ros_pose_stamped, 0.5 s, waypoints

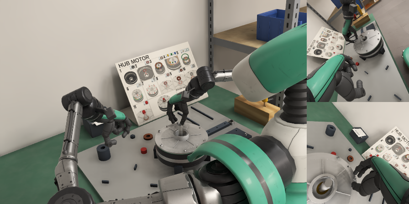R 548 -43 123, 3 2 -100, 94 33 3, 19, tips 15 30 124, 24 64 126, 6 64 125, -10 41 65, -22 40 58. L 485 236 191, -1 0 -100, -31 95 0, 16, tips 17 -25 106, 17 -69 108, 6 -44 74, -10 -40 66, -21 -39 60. Base. Camera -269 554 742, 76 -46 -46, -56 -83 -9
right_pose: {position: {x: 0.5478, y: -0.0431, z: 0.1234}, orientation: {x: 0.577, y: 0.816, z: 0.016, w: 0.008}}
right_gripper: {position: 0.0186}
right_thumb: {thumb_x: 0.0151, thumb_y: 0.0303, thumb_z: 0.1243}
right_index: {index_x: 0.0238, index_y: 0.0639, index_z: 0.1256}
right_middle: {middle_x: 0.0061, middle_y: 0.0638, middle_z: 0.1254}
right_ring: {ring_x: -0.0100, ring_y: 0.0408, ring_z: 0.0650}
right_little: {little_x: -0.0220, little_y: 0.0400, little_z: 0.0584}
left_pose: {position: {x: 0.4847, y: 0.2364, z: 0.1913}, orientation: {x: 0.155, y: -0.988, z: 0.001, w: 0.003}}
left_gripper: {position: 0.0159}
left_thumb: {thumb_x: 0.0172, thumb_y: -0.0252, thumb_z: 0.1064}
left_index: {index_x: 0.0170, index_y: -0.0686, index_z: 0.1077}
left_middle: {middle_x: 0.0060, middle_y: -0.0436, middle_z: 0.0739}
left_ring: {ring_x: -0.0096, ring_y: -0.0404, ring_z: 0.0662}
left_little: {little_x: -0.0210, little_y: -0.0387, little_z: 0.0598}
base: {forward: 0.0000, left: 0.0000, turn_left: 0.000}

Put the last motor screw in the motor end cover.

right_pose: {position: {x: 0.5282, y: -0.0742, z: 0.1497}, orientation: {x: 0.572, y: 0.820, z: 0.013, w: 0.005}}
right_gripper: {position: 0.0190}
right_thumb: {thumb_x: 0.0152, thumb_y: 0.0303, thumb_z: 0.1243}
right_index: {index_x: 0.0238, index_y: 0.0643, index_z: 0.1257}
right_middle: {middle_x: 0.0061, middle_y: 0.0640, middle_z: 0.1253}
right_ring: {ring_x: -0.0101, ring_y: 0.0408, ring_z: 0.0651}
right_little: {little_x: -0.0214, little_y: 0.0395, little_z: 0.0590}
left_gripper: {position: 0.0157}
left_thumb: {thumb_x: 0.0172, thumb_y: -0.0249, thumb_z: 0.1065}
left_index: {index_x: 0.0168, index_y: -0.0686, index_z: 0.1077}
left_middle: {middle_x: 0.0060, middle_y: -0.0437, middle_z: 0.0741}
left_ring: {ring_x: -0.0096, ring_y: -0.0405, ring_z: 0.0662}
left_little: {little_x: -0.0209, little_y: -0.0387, little_z: 0.0600}
base: {forward: 0.0000, left: 0.0001, turn_left: 0.000}
